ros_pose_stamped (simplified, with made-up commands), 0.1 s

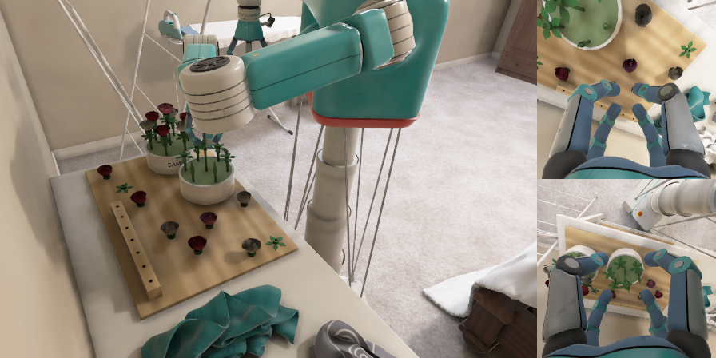R 271 -117 373, 0 -1 -100, 0 100 -1, 60, tips 0 -37 123, 36 0 123, 0 36 123, -36 0 123. L 370 140 272, 0 0 -100, -97 -24 0, 26, tips 0 20 123, 19 0 123, 0 -20 123, -20 0 123. Base. Camera 264 939 723, -5 -81 -58, -100 4 4
right_pose: {position: {x: 0.2709, y: -0.1172, z: 0.3727}, orientation: {x: 0.000, y: 1.000, z: -0.003, w: 0.002}}
right_gripper: {position: 0.0598}
right_thumb: {thumb_x: 0.0000, thumb_y: -0.0370, thumb_z: 0.1234}
right_index: {index_x: 0.0362, index_y: 0.0000, index_z: 0.1230}
right_middle: {middle_x: 0.0000, middle_y: 0.0362, middle_z: 0.1230}
right_ring: {ring_x: -0.0362, ring_y: 0.0000, ring_z: 0.1230}
left_pose: {position: {x: 0.3700, y: 0.1398, z: 0.2719}, orientation: {x: -0.789, y: 0.615, z: -0.001, w: 0.001}}
left_gripper: {position: 0.0263}
left_thumb: {thumb_x: 0.0000, thumb_y: 0.0200, thumb_z: 0.1233}
left_index: {index_x: 0.0194, index_y: 0.0000, index_z: 0.1228}
left_middle: {middle_x: 0.0000, middle_y: -0.0197, middle_z: 0.1233}
left_ring: {ring_x: -0.0198, ring_y: 0.0000, ring_z: 0.1232}
base: {forward: 0.0000, left: 0.0000, turn_left: 0.000}

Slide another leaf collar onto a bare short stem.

right_pose: {position: {x: 0.2711, y: -0.1168, z: 0.3727}, orientation: {x: 0.000, y: 1.000, z: -0.003, w: 0.002}}
right_thumb: {thumb_x: 0.0000, thumb_y: -0.0370, thumb_z: 0.1226}
right_index: {index_x: 0.0366, index_y: 0.0000, index_z: 0.1230}
right_middle: {middle_x: 0.0000, middle_y: 0.0366, middle_z: 0.1230}
right_ring: {ring_x: -0.0366, ring_y: 0.0000, ring_z: 0.1230}
left_pose: {position: {x: 0.3693, y: 0.1406, z: 0.2719}, orientation: {x: -0.789, y: 0.615, z: -0.001, w: 0.001}}
left_gripper: {position: 0.0266}
left_thumb: {thumb_x: 0.0000, thumb_y: 0.0197, thumb_z: 0.1234}
left_index: {index_x: 0.0192, index_y: 0.0000, index_z: 0.1229}
left_middle: {middle_x: 0.0000, middle_y: -0.0200, middle_z: 0.1234}
left_ring: {ring_x: -0.0195, ring_y: 0.0000, ring_z: 0.1228}
base: {forward: 0.0037, left: -0.0053, turn_left: 0.125}
